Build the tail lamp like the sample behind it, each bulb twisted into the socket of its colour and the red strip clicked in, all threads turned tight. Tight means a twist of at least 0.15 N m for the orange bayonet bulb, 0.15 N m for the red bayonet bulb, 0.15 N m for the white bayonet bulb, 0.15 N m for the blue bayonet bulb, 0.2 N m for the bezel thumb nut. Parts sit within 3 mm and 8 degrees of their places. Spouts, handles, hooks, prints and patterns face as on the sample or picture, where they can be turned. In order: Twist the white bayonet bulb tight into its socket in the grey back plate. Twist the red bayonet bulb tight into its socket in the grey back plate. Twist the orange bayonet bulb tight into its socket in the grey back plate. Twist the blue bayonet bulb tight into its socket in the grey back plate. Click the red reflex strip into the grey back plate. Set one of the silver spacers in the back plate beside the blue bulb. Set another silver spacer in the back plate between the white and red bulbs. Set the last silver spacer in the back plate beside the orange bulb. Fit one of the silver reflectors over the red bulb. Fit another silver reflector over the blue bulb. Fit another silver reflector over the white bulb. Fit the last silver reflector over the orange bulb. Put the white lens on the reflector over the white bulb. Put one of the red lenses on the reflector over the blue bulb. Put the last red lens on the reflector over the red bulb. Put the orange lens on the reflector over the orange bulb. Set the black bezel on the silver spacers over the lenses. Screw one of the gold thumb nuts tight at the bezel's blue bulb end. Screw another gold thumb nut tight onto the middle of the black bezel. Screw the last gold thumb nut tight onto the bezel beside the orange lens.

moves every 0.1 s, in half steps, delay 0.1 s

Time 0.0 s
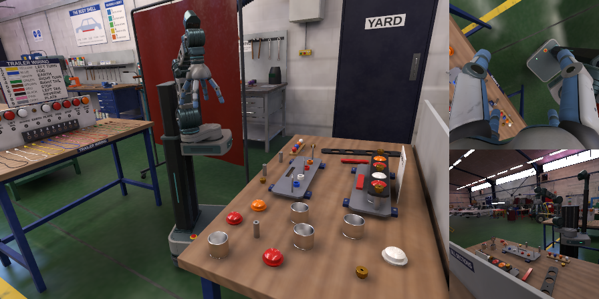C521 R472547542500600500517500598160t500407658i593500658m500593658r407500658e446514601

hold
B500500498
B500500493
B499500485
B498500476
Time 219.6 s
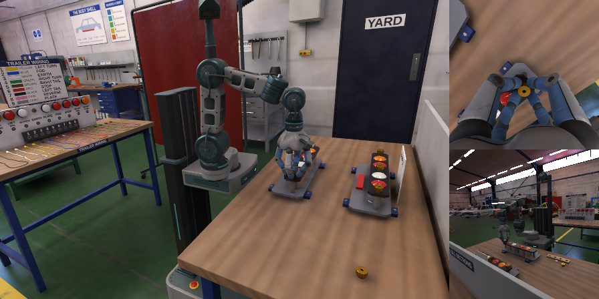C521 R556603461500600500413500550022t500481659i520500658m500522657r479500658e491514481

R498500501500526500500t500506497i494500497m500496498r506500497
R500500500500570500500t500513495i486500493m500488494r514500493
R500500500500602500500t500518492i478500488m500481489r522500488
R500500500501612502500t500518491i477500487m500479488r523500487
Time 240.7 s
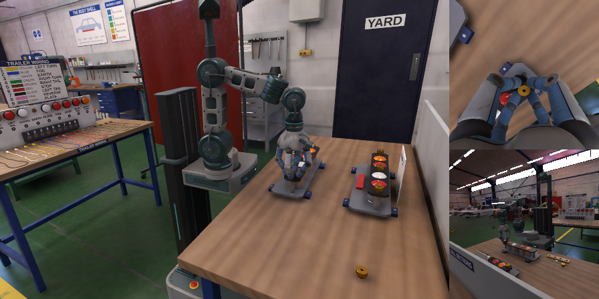C521 R556603461500600500414500552023t500479658i520500658m500521658r478500657e491514482

R501500502500602500500t500512496i485500492m500484493r513500494
R500500500500610500500t500519491i473500484m500473485r524500486e498504496
R500500500500610500500t500524487i465500477m500465478r532500479
R500498500500612500500i466500477
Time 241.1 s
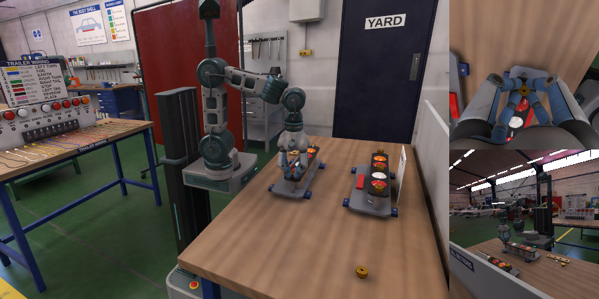C521 R556603461500600500462500593018t500482657i518500657m500519657r481500656e491514482

R501498502501612502500
R501498502500610500500m500466477
R500498500500610500500
R500498500500612500500
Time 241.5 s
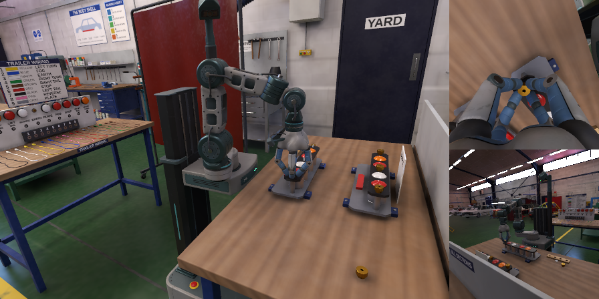C521 R556603461500600500541500591017t500482657i517500657m500519657r481500656e491514482

R502498499500612500500
R502498499500610500500
R502498499500610500500
R502498499500612500500e500500496
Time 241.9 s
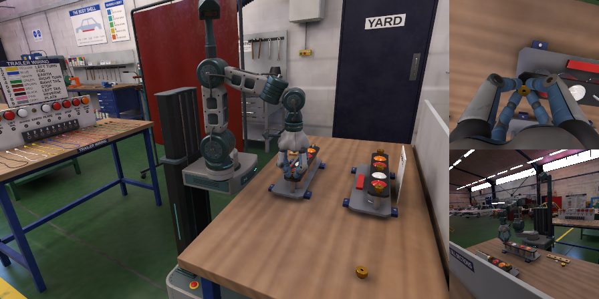C521 R556603461500600500594500533017t500482657i518500657m500519657r481500656e491514482

R500498500500612500500
R499498498500610500500
R499498498500610500500
R499498498500612500500
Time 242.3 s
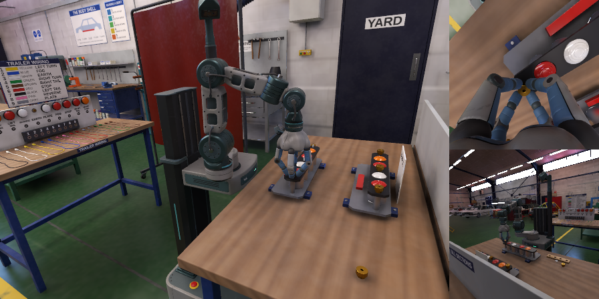C521 R556603461500600500589500455017t500482657i518500657m500519657r481500656e491514482

R499498498500612500500
R499498498500612500500
R499498498500612500500r530500481
R499498498500612500500
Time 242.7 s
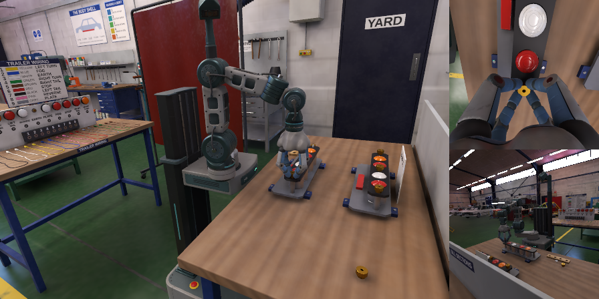C521 R556603461500600500529500404017t500482657i518500657m500519657r481500656e491514482

R499498498501610502500
R497498499500610500500e498500496
R497498499500612500500
R497498499500612500500t500520488i470501481m500470480r526501484
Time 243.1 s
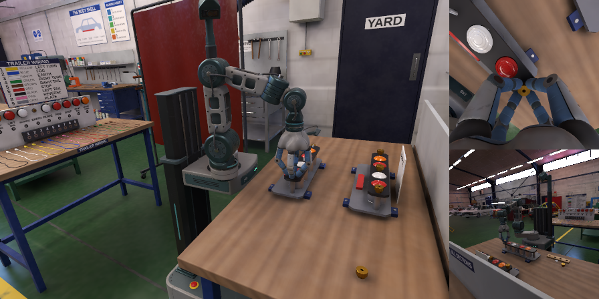C521 R556603461500600500451500413017t500482657i517500657m500519657r481500656e492514483

R498498501501612502500t500522487i468501479m500468479r528501483
R498498501500612500500t500523486i467501477m500466477r530501481
R498498501500584500500r530501481
R498498501500540500500r530501481
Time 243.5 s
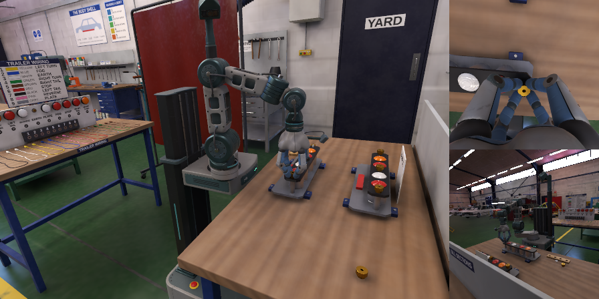C521 R556603461500600500403500475017t500482657i518500657m500519657r481500656e492514483

R498498501501512502500
hold
Rt500522487i468501479m500467478r528501482
R498496501t500511495i484500492m500483492r514500493
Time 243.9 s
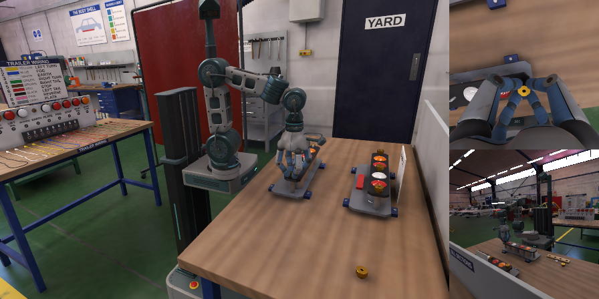C521 R556603461500600501400500492017t500482657i518500657m500519657r481500656e492514484

Rt500499500i501500500m500501500r499500500
R498490501t500498500i502500500m500502500r498500500
R498484501t500496500i504500500m500504500r496500500
R498478501t500494499i507500499m500507499r493500500
R500474500t500493500i508500500m500506500
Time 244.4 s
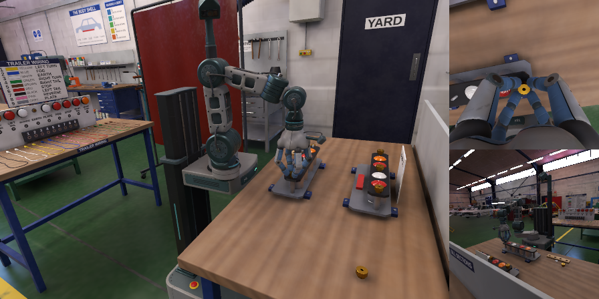C521 R556602461500600501400500493023t500479657i521500658m500521657r478500657e491514484

R500478500i505500500r496500501
hold
R500498500
hold
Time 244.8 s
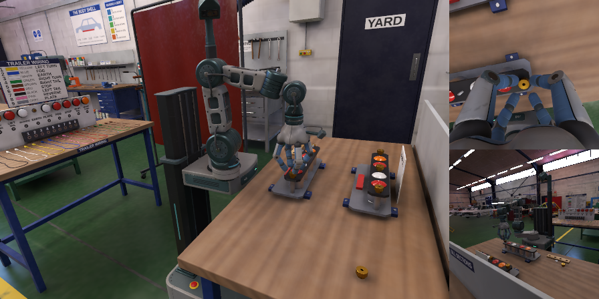C521 R556597461500600501400500494036t500472657i527500658m500527657r472500657e490514484

Ri501500500m500502500r499500500
R503494492
R503486479
R509490458499476498500
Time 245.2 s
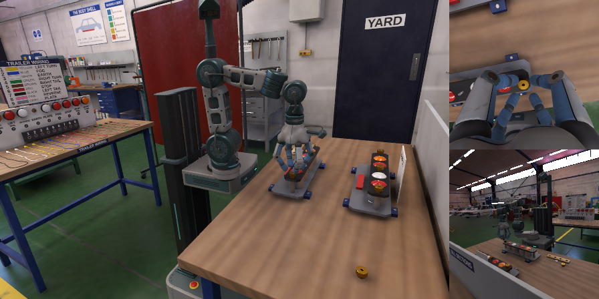C521 R556597460500600501400500493037t500472657i528500658m500528657r472500658e491514484

R513500437500442500500
R515508423498418501500
R516512420498412501500
R516512420499410498500
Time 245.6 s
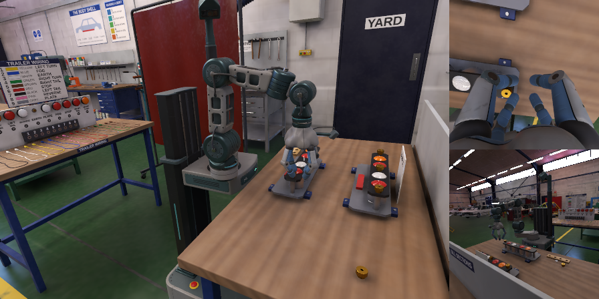C521 R559597446499600500412500452038t500472657i528500658m500529657r471500658e497514481

R516512420499410498500
R515512418499410498500
R516512420499410498500e533520452
R516512420497410499500e532526450
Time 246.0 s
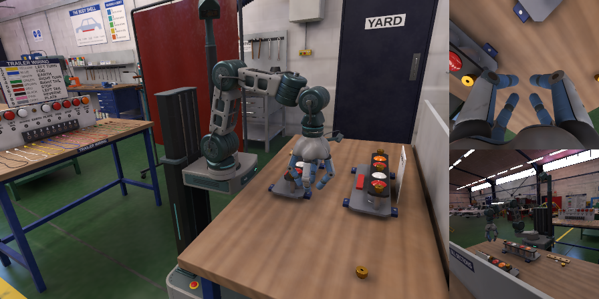C521 R563599429500600501460501408038t500472657i528500658m500529657r471500658e506516472

R515512423497410499500
R517512422500410500500
R519512421500410500500
R516512420497410499500
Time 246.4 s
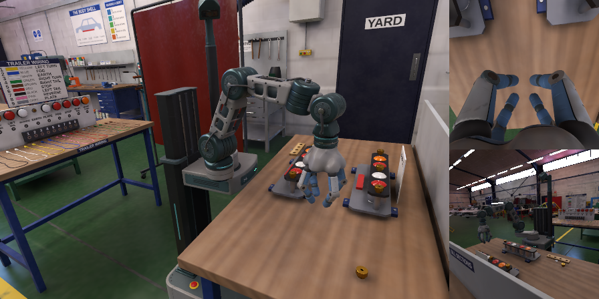C521 R566602412500600501524501403038t500472657i528500658m500529657r471500658e513522461

R514512421497410499500
R517512422499410498500
R519514421500412500500
R516512420497412499500
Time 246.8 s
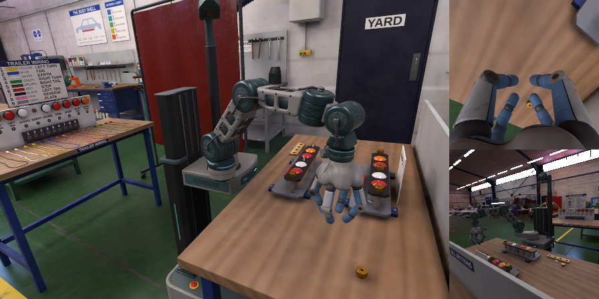C521 R569604395500600501579501438038t500472657i528500658m500529657r471500658e521530450

R516512420497410499500
R516512424497410499500
R516514429498410501500
R514512443500410500500
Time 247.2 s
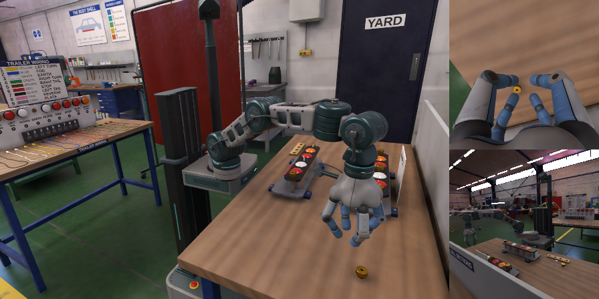C521 R572607379500600501600500499038t500472657i528500658m500529657r471500658e529543438

R511514462499412498500
R506512480499434498500
R503500492497468499500
hold
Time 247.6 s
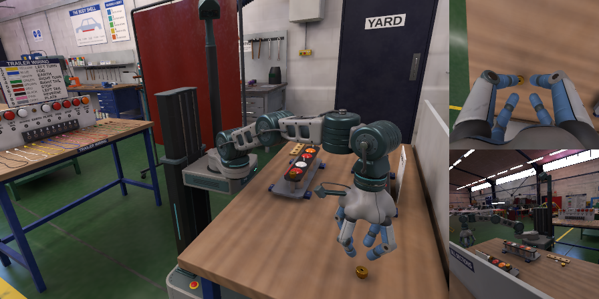C521 R574610372500600500587500550038t500472657i528500658m500529657r471500658e536553433

R499500498500500500500
hold
R503500501
hold
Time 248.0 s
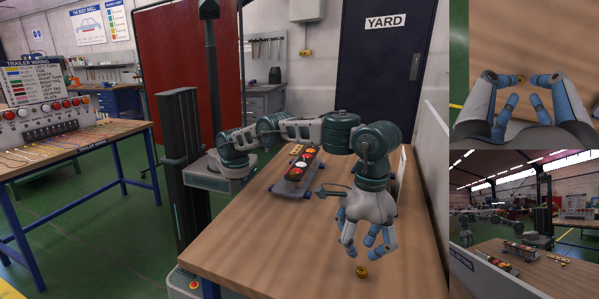C521 R574610372500600500586500551038t500472657i528500658m500529657r471500658e536554432

hold
R500502500
R501516493
R503532488
R505546487e508522494
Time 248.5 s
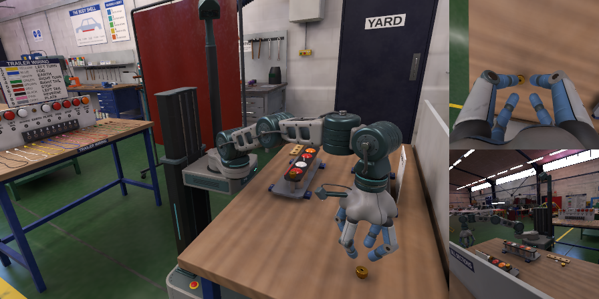C521 R574611371500600500586500551038t500472657i528500658m500529657r471500658e537555432

R504550489
R503544492
R502536495
R501524497
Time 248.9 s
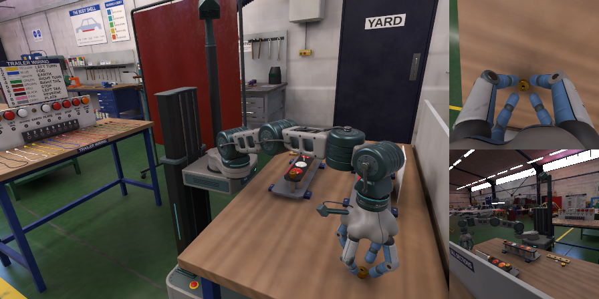C521 R575621369500600500586500551038t500472657i528500658m500529657r471500658e538560431

R500512500t500505500i494500500m500494500r506500500
R500506500t500511500i488500500m500488500r512500500
R500504500t500511500r512500500
Rt500502499i495500498m500496498r505500498
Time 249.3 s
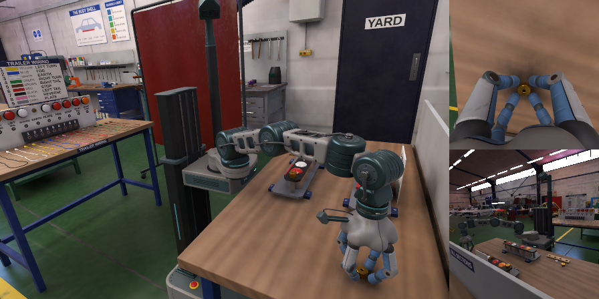C521 R575624369500600500586500551029t500477657i524500658m500524657r476500658e538560430

Rt500506496i489500494m500490494r511500494
Rt500511493i481500489m500481489r519500489
Rt500513493i478500488m500479489r522500488
R500498500t500512494
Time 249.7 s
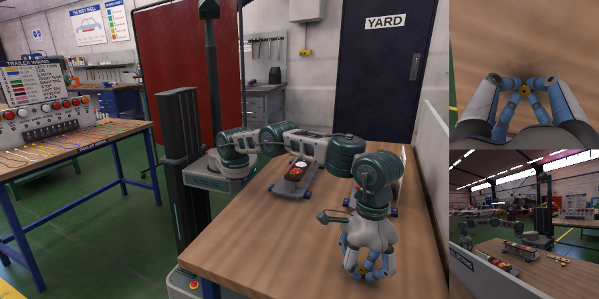C521 R575625369500600500586500551020t500481656i519500657m500520656r481500657e538560430

Rr520500489
R501498502
R501490511
R500480524500498500500
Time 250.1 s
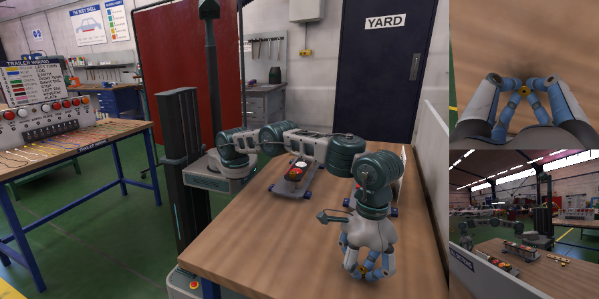C521 R575624369500600500586500551019t500481656i519500657m500519656r481500657e538560430

R501472550500484500500
R500470572500470500500
R500472590500462500500
R501474598500462500500
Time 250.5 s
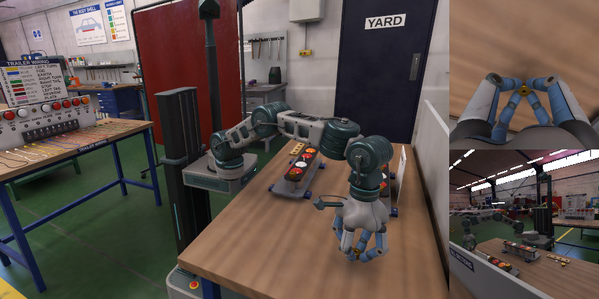C521 R575619381500600500578500563019t500481656i519500657m500519656r481500657e534547437

R502476600502462499500
R500476601503462501500
R500478601503462501500
R502478600503462501500
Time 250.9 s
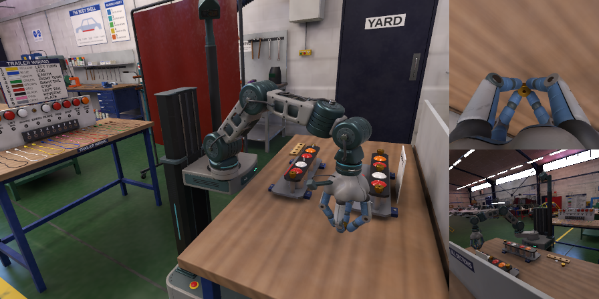C521 R576614402500600499557501582019t500481656i519500657m500519656r481500657e526532450

R502478600503462501500
R501478598503462501500e468472550
R501476598501462502500e467476548
R501476598501462502500
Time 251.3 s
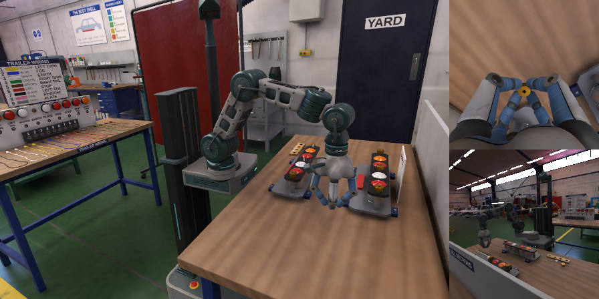C521 R576609423500600499532500595019t500481656i519500657m500519656r481500657e520524462

R502478600503462501500
R502478600503462501500
R502476600502462499500
R502476600502462499500
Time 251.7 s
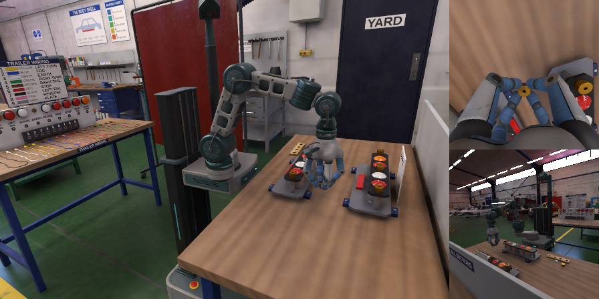C521 R576604444500600499505501600019t500481656i519500657m500519656r481500657e514519471

R502478600501462502500
R503478598501462502500
R504478599503462501500
R501476598503462501500
